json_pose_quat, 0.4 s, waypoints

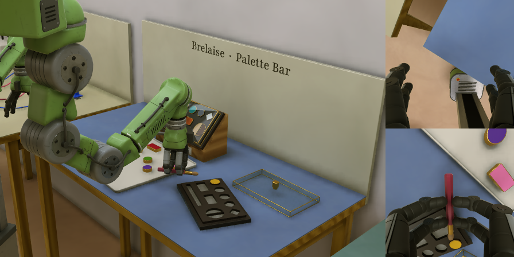R 425 -360 49, 0 0 -100, 100 8 0, 6, tips 19 -11 130, 18 11 130, -18 11 131, -18 -11 131. L 587 243 107, 0 0 -100, 0 -100 0, 126, tips 18 74 147, 18 -74 147, -18 -74 147, -18 74 147. Base. Camera -905 -784 772, 89 25 -38, 27 -96 1
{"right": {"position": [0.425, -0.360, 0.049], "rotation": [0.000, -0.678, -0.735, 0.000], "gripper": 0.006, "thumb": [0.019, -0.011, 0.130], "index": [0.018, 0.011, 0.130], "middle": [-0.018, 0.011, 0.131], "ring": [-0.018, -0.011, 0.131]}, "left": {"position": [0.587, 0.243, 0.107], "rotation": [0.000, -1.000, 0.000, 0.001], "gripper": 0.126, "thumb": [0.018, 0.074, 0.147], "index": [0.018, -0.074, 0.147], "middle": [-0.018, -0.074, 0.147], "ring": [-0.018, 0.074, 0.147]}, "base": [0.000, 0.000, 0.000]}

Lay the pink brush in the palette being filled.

{"right": {"position": [0.394, -0.396, 0.048], "rotation": [0.002, -0.847, -0.532, 0.003], "gripper": 0.000, "thumb": [0.019, -0.006, 0.128], "index": [0.018, 0.003, 0.126], "middle": [-0.018, 0.003, 0.125], "ring": [-0.018, -0.002, 0.126]}, "left": {"position": [0.587, 0.244, 0.107], "rotation": [0.000, -1.000, 0.000, 0.000]}, "base": [0.000, 0.000, 0.001]}
